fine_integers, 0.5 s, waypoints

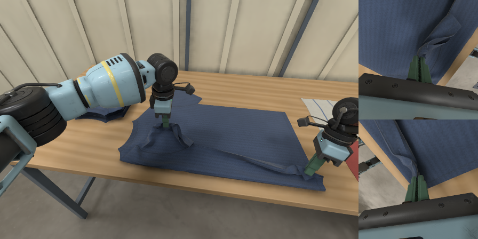R 514 -353 865, -25 15 -96, 87 -40 -29, 3. L 604 123 916, 0 0 -100, -99 -11 0, 3. Base. Head 8 43. Camera 190 12 1330, 72 11 -68, 15 -99 0
51370,-35288,86453,-24218,-15482,1881,294,60377,12264,91566,23373,-20970,15,281,0,0,0,1482,7506

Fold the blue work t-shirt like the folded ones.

52544,-35405,84724,-25537,-12359,2103,42,63778,12346,85337,24077,-20206,36,3,-1,-10,0,1476,7505
